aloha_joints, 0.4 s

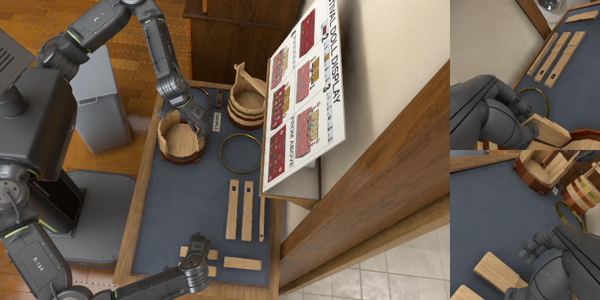R joints 65 52 -72 80 110 -71 -71, 530 -234 53, 0 0 -100, 0 100 0, 39, tips 12 14 104, 20 65 105, 6 65 105, -8 34 56, -17 33 50. L joints 121 44 -125 120 67 -47 65, 504 120 169, 0 0 -100, -93 37 0, 3, tips 13 -30 104, 19 -44 105, 6 -45 105, -9 -36 47, -18 -35 42. Torso joints 619. Base. Camera 571 -463 1183, 2 46 -89, 99 8 6
[2.111, 0.776, -2.190, 2.102, 1.168, -0.815, 1.141, 0.03, 0.013, -0.030, 0.104, 0.019, -0.044, 0.105, 0.006, -0.045, 0.105, -0.009, -0.036, 0.047, -0.018, -0.035, 0.042, 1.141, 0.899, -1.249, 1.388, 1.925, -1.243, -1.239, 0.48, 0.012, 0.014, 0.104, 0.020, 0.065, 0.105, 0.006, 0.065, 0.105, -0.008, 0.034, 0.056, -0.017, 0.033, 0.050, 0.619, 0.000, 0.000, 0.000]

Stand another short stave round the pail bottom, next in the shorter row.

[2.080, 0.792, -2.193, 2.112, 1.088, -0.821, 1.217, 0.00, 0.015, -0.042, 0.100, 0.018, -0.037, 0.102, 0.005, -0.041, 0.102, -0.009, -0.036, 0.047, -0.018, -0.035, 0.042, 1.121, 0.892, -1.249, 1.373, 1.920, -1.230, -1.258, 0.48, 0.013, 0.014, 0.104, 0.019, 0.064, 0.105, 0.006, 0.065, 0.105, -0.008, 0.034, 0.056, -0.018, 0.033, 0.050, 0.619, 0.000, 0.000, 0.000]
